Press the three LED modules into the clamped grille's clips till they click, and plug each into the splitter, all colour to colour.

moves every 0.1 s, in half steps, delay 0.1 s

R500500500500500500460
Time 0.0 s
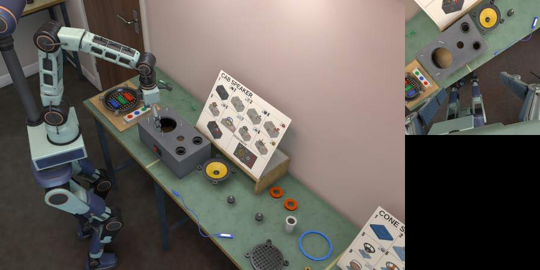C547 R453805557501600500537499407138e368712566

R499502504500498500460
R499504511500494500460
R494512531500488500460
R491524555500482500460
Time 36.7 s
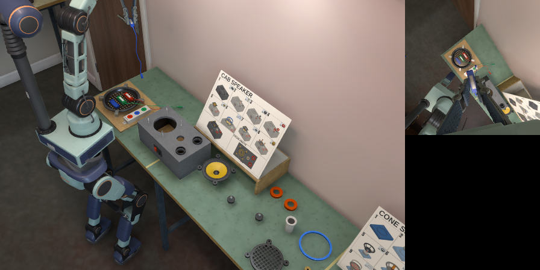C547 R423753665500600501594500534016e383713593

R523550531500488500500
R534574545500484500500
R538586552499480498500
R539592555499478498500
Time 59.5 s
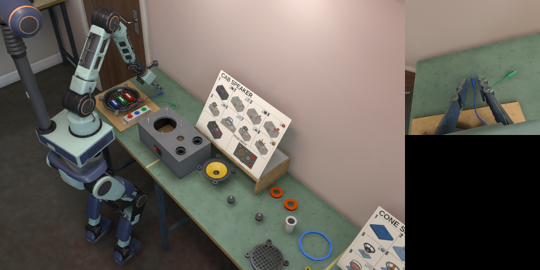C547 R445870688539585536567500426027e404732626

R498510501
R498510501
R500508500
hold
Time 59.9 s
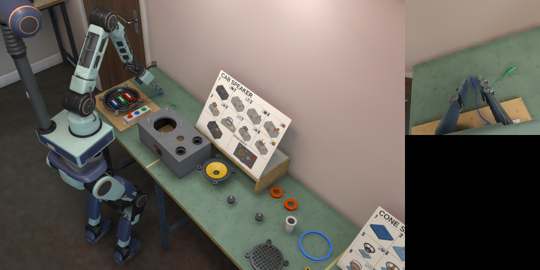C547 R444871688542584533562500422027e401733630

R500502500
hold
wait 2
R499514502
R499526502
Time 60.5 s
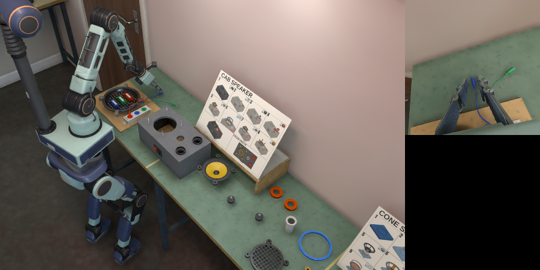C547 R444872688542584534562500422027e402733630

R501530502
R501526502
R500518500
R500512500
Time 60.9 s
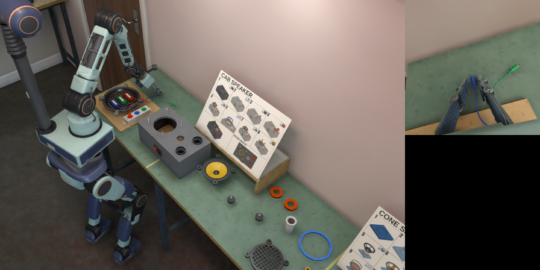C547 R444878689542585533562500422027e406738633

hold
hold
hold
R500500500500500500473
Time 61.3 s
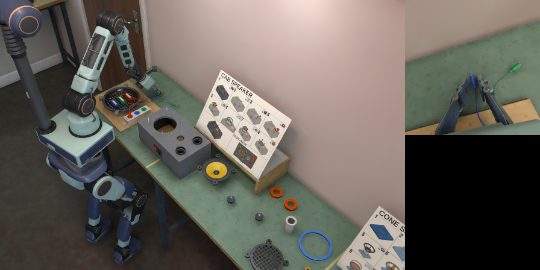C547 R444879689542584534563500422027e407739634

hold
hold
hold
hold
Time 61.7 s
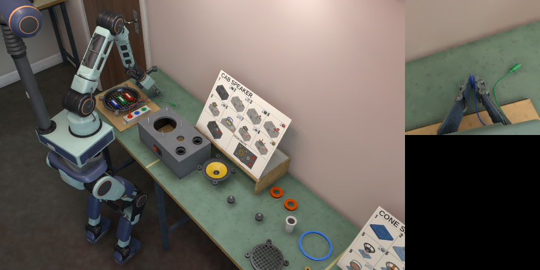C547 R444879689542584533563500422012e407739634

hold
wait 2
R502488499497502505500
R501476498495504510500
R500476494493504510500
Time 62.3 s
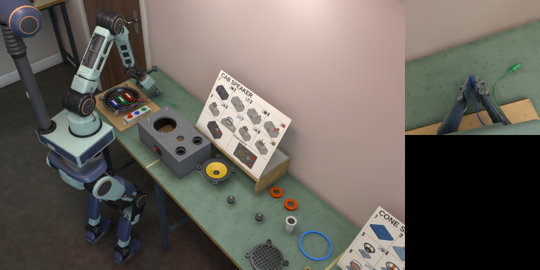C547 R444878689541585533562500422012e406738634

R498480499495502510500
R499482504495502512500
R501476504495504512500e382510544
R500472506496504509500e407512531
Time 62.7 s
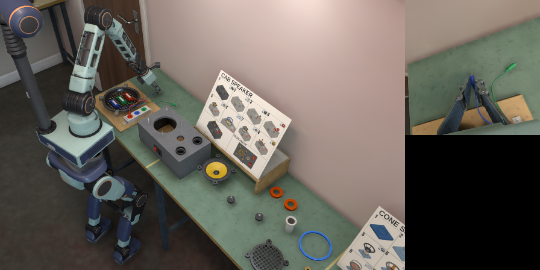C547 R444874688533590528560503420012e391735637

R502476493491506513500e434516523
R500472494490506522500e460518520
R497470488486508531500
R495472481483510534500
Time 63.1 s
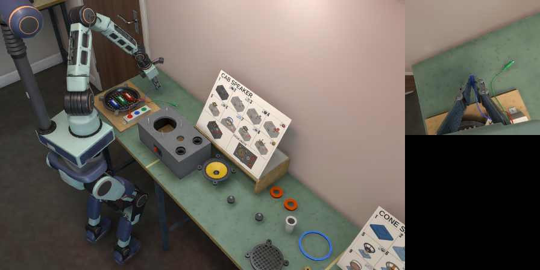C547 R444867688520596521556506418012e375739643

R494476471483510534500
R491480463483510536500
R489482453483510536500
R487486446483508536500
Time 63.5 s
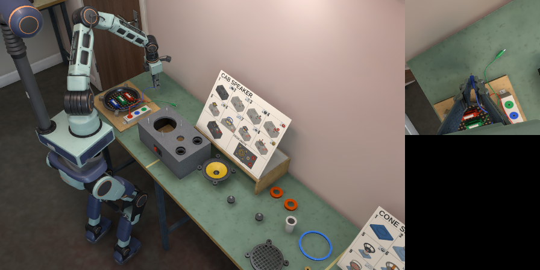C547 R442862683499600510549509413012e380740644

R483488440485508535500
R483490440485508535500
R485492440485510535500
R484494438485510535500e550526509
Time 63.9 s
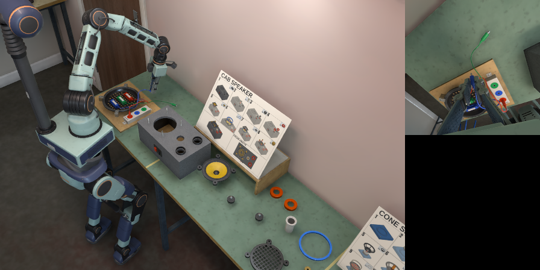C547 R439859670473596499541510409012e390742644

R484494436485508534500
R482496437483508534500
R482498438483508534500
R483502447485508535500
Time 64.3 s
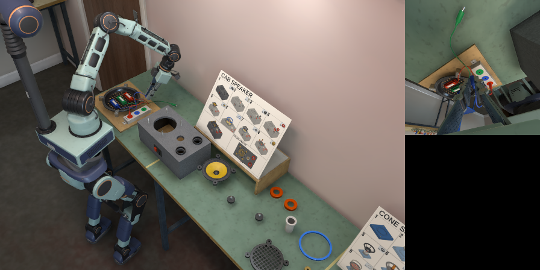C547 R435858656449586491532509406012e401748645

R481504455485510535500
R482508468483510536500
R483512478485508534500
R481520485487506529500
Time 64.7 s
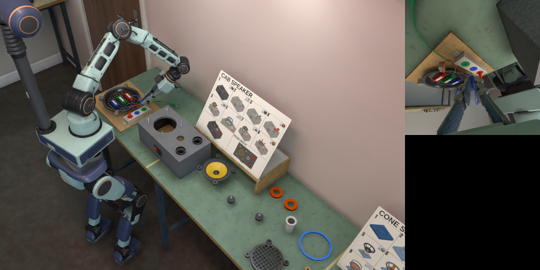C547 R431859646428568486523505403012e413758646

R478524488490506522500e526554511
R477522492494504514500
R480518497496502507500
R485514500
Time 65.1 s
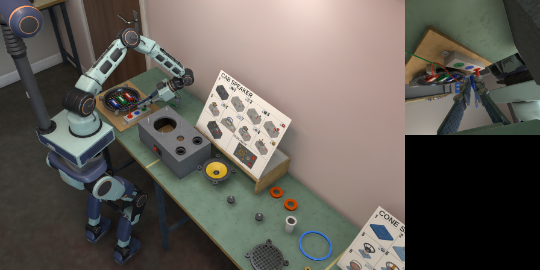C547 R427863643416553485518501402012e420769648

R492508502
R496504501
hold
hold
